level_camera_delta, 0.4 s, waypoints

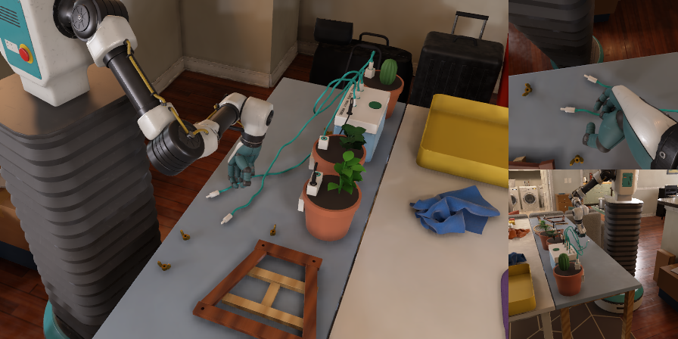R -18 974 1103, 8 75 -65, -44 62 65, 14, tips 18 26 106, 18 68 107, 7 43 74, -10 40 66, -22 39 60. Base. Camera 1844, 1 63 77, 100 -2 0

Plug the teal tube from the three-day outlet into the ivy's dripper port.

R493500487518478542499t500500500i500500500m500500500r500500501l501500499 B500500500
